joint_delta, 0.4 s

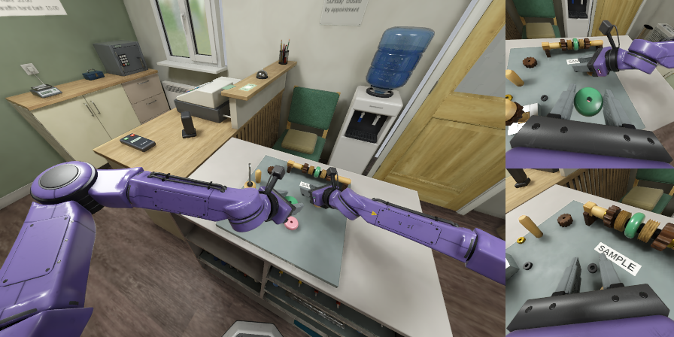R joints 85 64 77 113 27 35 47, 604 -191 65, 74 35 -57, 42 -91 -1, 36. L joints 100 31 82 126 29 60 53, 451 -90 181, 55 -60 -58, -73 -68 0, 51. Torso joints 744. Base. Camera 133 5 606, 73 5 -68, 6 -100 0

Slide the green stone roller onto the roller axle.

R498499500499496500503500 L564599557470680496358490 T502 B500500500
